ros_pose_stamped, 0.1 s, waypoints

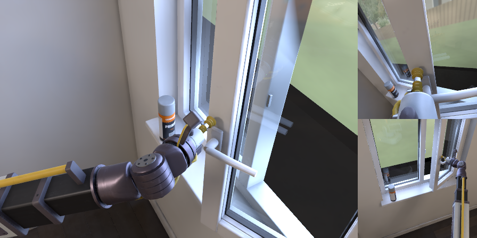R 384 -642 506, 94 -35 -3, -35 -94 -1, 40. Camera -152 -732 1010, 70 21 -68, 29 -96 0
pose: {position: {x: 0.3840, y: -0.6421, z: 0.5062}, orientation: {x: 0.707, y: -0.130, z: 0.684, w: 0.122}}
gripper: {position: 0.0400}

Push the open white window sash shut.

pose: {position: {x: 0.4381, y: -0.6728, z: 0.5083}, orientation: {x: 0.689, y: -0.158, z: 0.689, w: 0.159}}
